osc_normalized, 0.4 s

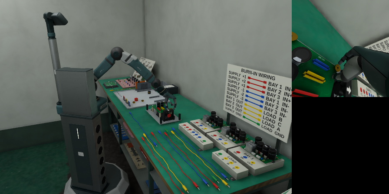R 222 -605 881, -14 -8 -99, 44 -90 1, 23, tips 14 19 125, 15 70 125, 6 43 74. Base. Camera -1328 -916 1527, 90 30 -33, 31 -95 -3

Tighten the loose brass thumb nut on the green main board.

[0.004, 0.000, -0.017, -0.055, 0.096, 0.143, 0.60, 0.001, 0.011, -0.004, 0.000, 0.000, 0.000, 0.000, 0.000, 0.000, 0.000, 0.000, 0.000]
